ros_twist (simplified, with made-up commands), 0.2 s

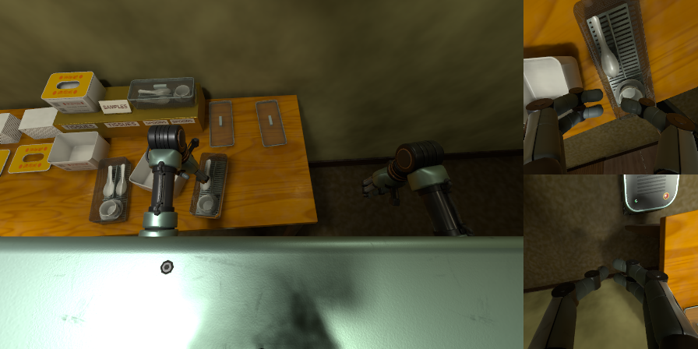R 364 -361 145, -1 0 -100, 8 100 0, 5, tips 0 -11 145, 12 11 147, -12 11 147. L 423 228 133, 0 0 -100, -44 -90 0, 21, tips 0 21 128, 12 -17 129, -12 -17 129. Base. Head 0 65. Camera 113 -4 834, 42 0 -91, 0 -100 0

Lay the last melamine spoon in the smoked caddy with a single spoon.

right_twist: {linear: {x: 0.000, y: -0.002, z: -0.001}, angular: {x: 0.00, y: 0.00, z: 0.00}}
right_gripper: {position: 0.005}
right_thumb: {thumb_x: 0.000, thumb_y: 0.000, thumb_z: 0.000}
right_index: {index_x: 0.000, index_y: 0.000, index_z: 0.000}
right_middle: {middle_x: 0.000, middle_y: 0.000, middle_z: 0.000}
left_twist: {linear: {x: 0.001, y: -0.002, z: -0.001}, angular: {x: 0.00, y: 0.00, z: 0.00}}
left_gripper: {position: 0.021}
left_thumb: {thumb_x: 0.000, thumb_y: -0.010, thumb_z: -0.003}
left_index: {index_x: 0.000, index_y: -0.003, index_z: 0.000}
left_middle: {middle_x: 0.000, middle_y: -0.007, middle_z: 0.000}
cmd_vel: {linear: {x: -0.014, y: 0.232}, angular: {z: 0.00}}
head: {pan: 0.00, tilt: 0.00}
